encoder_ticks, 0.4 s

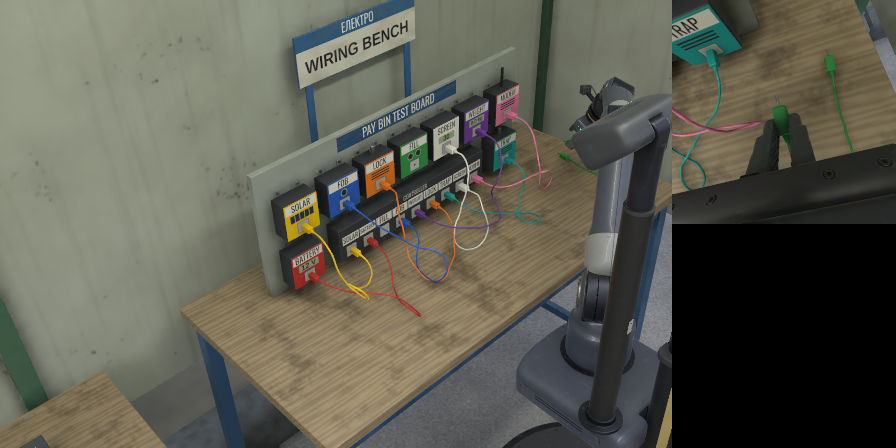R joints 54 41 58 26 64 -61, 490 -445 134, 51 -2 -86, -2 -100 1, 14. Torso joints 405. Base. Camera -602 1150 1242, 67 -46 -58, -62 -78 -8
2665,2509,2709,2347,2774,1351,14,405,0,0,2048

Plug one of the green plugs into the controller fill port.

2658,2332,2907,2348,2757,1347,0,405,0,0,2048
